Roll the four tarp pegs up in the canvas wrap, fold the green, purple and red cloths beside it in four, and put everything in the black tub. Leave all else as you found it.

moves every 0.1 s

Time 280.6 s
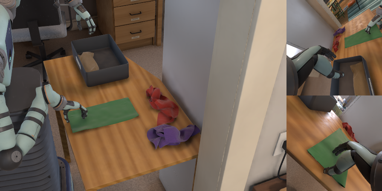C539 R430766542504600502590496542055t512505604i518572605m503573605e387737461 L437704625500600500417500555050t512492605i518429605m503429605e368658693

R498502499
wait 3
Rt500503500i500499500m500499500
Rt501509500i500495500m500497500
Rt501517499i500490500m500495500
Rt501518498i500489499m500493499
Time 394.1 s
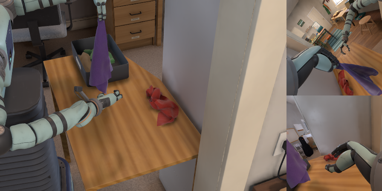C539 R471719524492542590599492512036t513515604i518564605m504564605e397688434 L462664576502600492472508596000t512461602i517455604m504456603e420666648

R507503504502493501500i499500500 L496499495502507499500
R508503504502492501500i500499500 L497499493503509499500
R507503504502492502500i500500501 L497499493503509499500
R506503505502492502500t500504500i500497500m500499500 L495498493503509500500
R505503505502492501500t499500500i500499500m499500500 L495498494503509500500
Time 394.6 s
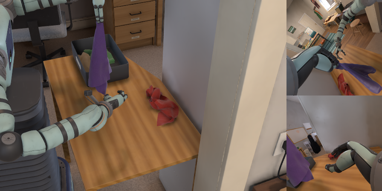C539 R475721526477538590596494527033t513517604i518562605m504563605e402699439 L461664572502600497489503599000t512461602i517455604m504456604e422664643

R504502505501492501500t499500500m500499500e511519513 L495498494503509499500
R504502505501492501500e512518514 L495498493503509499500
R504503505502492502500e512516514 L496498493503509499500
R503502505502492502500i500499500e512515514 L496499493503508499500
R502502505502492501500t500501500e512513514 L496499494503508499500
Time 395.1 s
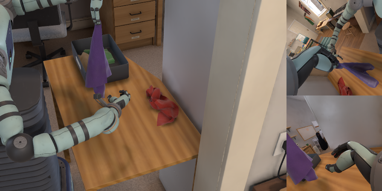C539 R477723528463534587591496540034t512516604i518562605m504562605e408708445 L460664568504600502504498600000t512461602i517455604m504455604e423661636

R501502506502492501500e512511514 L496498494503509499500
R500501506501492501500m500499500e512510515 L495498494502509499500
R500502505501492501500e511510515 L495499494502509500500
R499501505501492502500e511508514 L495498493503509500500
R498501505501492502500i500499500e511507514 L495498493503509499500
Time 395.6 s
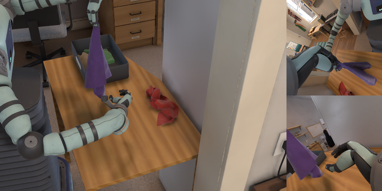C539 R477725531448530580583497555032t513517604i518561605m504562605e413713453 L458664564505600507523492597000t512461602i517455604m504455604e424658630

R498501505500492501500i500499500e511506513 L496499493503509499500
R497501506500492501500i501500500e511505513 L496498494503508499500
R497502506500492501500i500501500e510505514 L495498494503509499500
R496501507500493501500i500499500e510504514 L495498494503509499500
R495501507500493501500i499500500e509504513 L495499493503509499500
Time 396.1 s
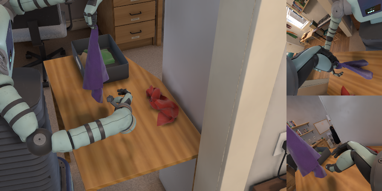C539 R476727534436528571574499567031t513517604i518561605m504561605e418716459 L457664560508599512539486591000t512461602i517456604m504455604e424655623

R495500506501492501500e509504513 L495499493503509499500
R495501506501492501500e509504513 L495499494503509499500
R494501507500492501500i500499500e508503513 L496499494503508499500
R493500507500492501500t500501500i501500500m500499500e507503513 L496498494503508499500
R492500507500492501500e507503513 L495498494503509500500
